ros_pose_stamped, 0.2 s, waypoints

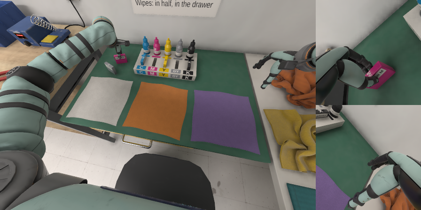R 520 -291 942, 0 0 -100, 100 0 0, 81, tips 13 -8 104, 18 86 105, 3 86 106. L 681 335 847, -3 8 -100, -94 -34 0, 10, tips 13 -27 104, 18 -50 106, 3 -51 105. Base. Head 10 48. Camera 196 13 1242, 45 12 -89, 17 -98 -4
right_pose: {position: {x: 0.5195, y: -0.2908, z: 0.9417}, orientation: {x: 0.707, y: 0.707, z: -0.002, w: 0.001}}
right_gripper: {position: 0.0806}
right_thumb: {thumb_x: 0.0132, thumb_y: -0.0076, thumb_z: 0.1041}
right_index: {index_x: 0.0178, index_y: 0.0863, index_z: 0.1052}
right_middle: {middle_x: 0.0032, middle_y: 0.0861, middle_z: 0.1055}
left_pose: {position: {x: 0.6812, y: 0.3351, z: 0.8472}, orientation: {x: -0.818, y: 0.573, z: 0.038, w: 0.025}}
left_gripper: {position: 0.0103}
left_thumb: {thumb_x: 0.0127, thumb_y: -0.0272, thumb_z: 0.1042}
left_index: {index_x: 0.0182, index_y: -0.0497, index_z: 0.1056}
left_middle: {middle_x: 0.0033, middle_y: -0.0505, middle_z: 0.1051}
base: {forward: 0.0000, left: 0.0000, turn_left: 0.000}
head: {pan: 0.174, tilt: 0.839}

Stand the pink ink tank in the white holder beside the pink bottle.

right_pose: {position: {x: 0.5195, y: -0.2907, z: 0.9417}, orientation: {x: 0.707, y: 0.707, z: -0.002, w: 0.001}}
right_gripper: {position: 0.0804}
right_thumb: {thumb_x: 0.0132, thumb_y: -0.0077, thumb_z: 0.1045}
right_index: {index_x: 0.0177, index_y: 0.0864, index_z: 0.1055}
right_middle: {middle_x: 0.0033, middle_y: 0.0864, middle_z: 0.1055}
left_pose: {position: {x: 0.6815, y: 0.3349, z: 0.8584}, orientation: {x: -0.818, y: 0.573, z: 0.038, w: 0.025}}
left_gripper: {position: 0.0000}
left_thumb: {thumb_x: 0.0138, thumb_y: -0.0404, thumb_z: 0.0999}
left_index: {index_x: 0.0176, index_y: -0.0401, index_z: 0.1025}
left_middle: {middle_x: 0.0036, middle_y: -0.0466, middle_z: 0.1037}
